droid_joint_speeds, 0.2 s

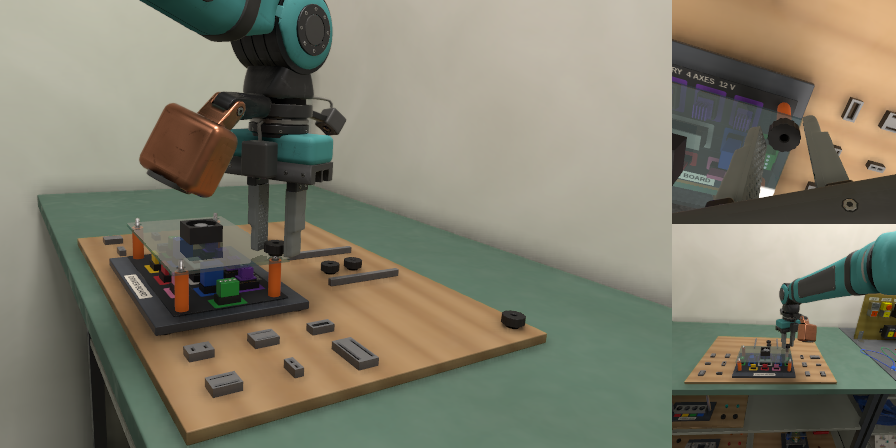R joints -38 -4 111 0 73 169, 493 331 91, 0 0 -100, 75 -66 0, 33. Camera 411 -262 256, 24 94 -23, 97 -23 5

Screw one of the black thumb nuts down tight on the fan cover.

[-0.01, 0.01, 0.00, 0.00, 0.00, -1.72, 0.70]
